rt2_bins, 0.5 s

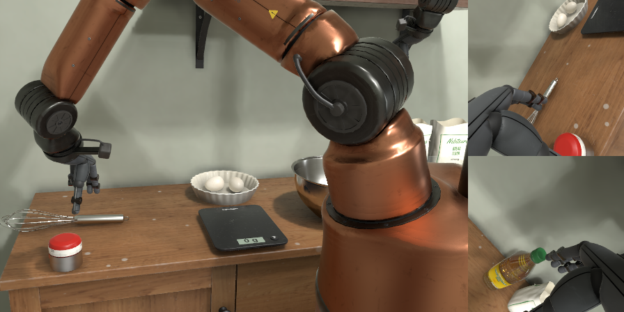R 566 -259 1166, 0 0 -100, 100 0 0, 81, tips 13 -10 103, 18 89 104, 3 90 105, -11 90 102. L 339 535 956, 0 1 -100, -96 27 0, 81, tips 12 11 103, 20 -89 104, 6 -89 105, -8 -34 55. Camera -474 480 1280, 92 -26 -29, -26 -96 3

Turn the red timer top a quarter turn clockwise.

1 128 128 128 128 128 128 0 128 128 128 128 128 128 128 128 128 128 128 128 128 128 128 128 128 128 0 128 128 128 128 128 128 128 128 128 128 128 128
